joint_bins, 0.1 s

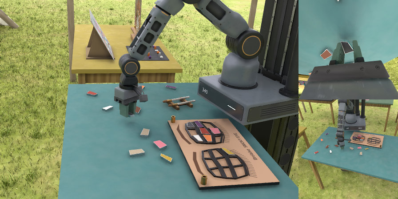R joints 12 46 104 0 30 -122, 499 -96 847, 0 0 -100, 94 34 0, 26. Torso joints 551. Base. Camera 1001 1039 1441, -42 -81 -40, -90 44 5

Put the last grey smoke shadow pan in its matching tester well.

118 124 136 128 124 146 0 128 128 128 128
